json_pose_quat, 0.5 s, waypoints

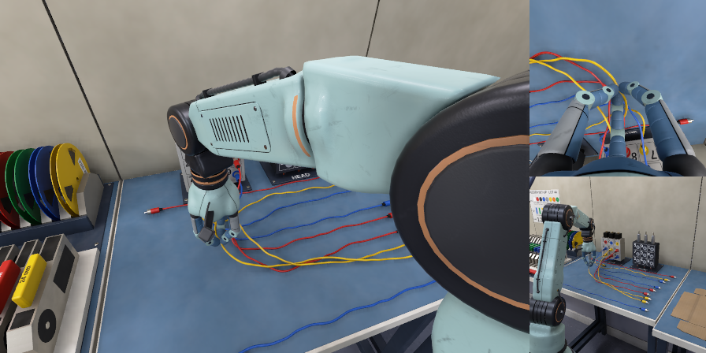R 431 163 63, 0 -1 -100, 71 70 -1, 0, tips 0 -7 148, 10 5 149, -5 3 149. Base. Head -18 38. Camera 76 183 488, 75 -24 -62, -31 -95 0
{"arm": {"position": [0.431, 0.163, 0.063], "rotation": [0.000, -0.387, -0.922, 0.003], "gripper": 0.000, "thumb": [0.000, -0.007, 0.148], "index": [0.010, 0.005, 0.149], "middle": [-0.005, 0.003, 0.149]}, "base": [0.000, 0.000, 0.000], "head": [-0.313, 0.664]}

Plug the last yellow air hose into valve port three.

{"arm": {"position": [0.397, 0.168, 0.103], "rotation": [0.002, -0.282, -0.959, 0.003], "gripper": 0.021, "thumb": [0.000, 0.013, 0.136], "index": [-0.017, -0.010, 0.131], "middle": [0.021, -0.012, 0.130]}}
